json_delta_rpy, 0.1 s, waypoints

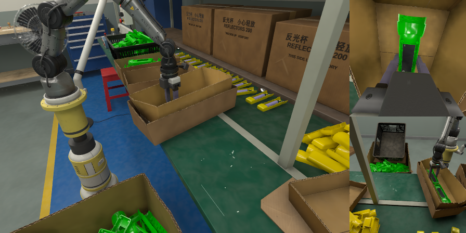R 432 136 68, 0 0 -100, -85 53 0, 42. Camera 722 -526 481, -33 78 -54, 93 36 -6

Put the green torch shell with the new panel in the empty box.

{"arm": {"rotation": {"roll": -0.1, "pitch": -0.3, "yaw": 0.9}, "grip": 0.68}}
